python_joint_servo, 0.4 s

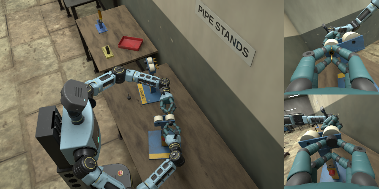R joints 48 32 -44 85 -57 59 -146, 537 -3 1042, 3 99 -17, 97 -7 -22, 21, tips 18 -18 130, 19 19 131, -19 4 126, -19 -5 126. L joints 72 45 -81 70 -7 69 149, 547 90 1059, -6 -100 0, -93 5 -37, 0, tips 19 6 130, 19 -7 130, -19 -7 130, -19 7 131. Torso joints 687. Base. Camera 375 -831 2375, 2 64 -77, 99 -13 -8
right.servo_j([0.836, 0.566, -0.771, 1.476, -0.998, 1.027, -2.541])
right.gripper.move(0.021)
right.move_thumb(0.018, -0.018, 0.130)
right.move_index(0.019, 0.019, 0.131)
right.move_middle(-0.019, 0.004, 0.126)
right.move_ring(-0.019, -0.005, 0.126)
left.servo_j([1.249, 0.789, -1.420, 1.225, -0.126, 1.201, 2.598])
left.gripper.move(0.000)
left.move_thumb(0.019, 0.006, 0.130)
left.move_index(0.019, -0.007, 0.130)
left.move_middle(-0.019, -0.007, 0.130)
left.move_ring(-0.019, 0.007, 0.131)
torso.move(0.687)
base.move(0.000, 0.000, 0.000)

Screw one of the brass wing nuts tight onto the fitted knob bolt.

right.servo_j([0.908, 0.550, -0.870, 1.360, -0.750, 1.123, -1.716])
right.gripper.move(0.006)
right.move_thumb(0.019, 0.012, 0.114)
right.move_index(0.019, -0.025, 0.101)
right.move_middle(-0.019, -0.023, 0.106)
right.move_ring(-0.019, 0.023, 0.105)
left.servo_j([1.143, 0.763, -1.244, 1.223, -0.266, 1.210, 1.718])
left.move_thumb(0.019, -0.018, 0.116)
left.move_index(0.019, 0.032, 0.098)
left.move_middle(-0.019, 0.032, 0.097)
left.move_ring(-0.019, -0.032, 0.097)
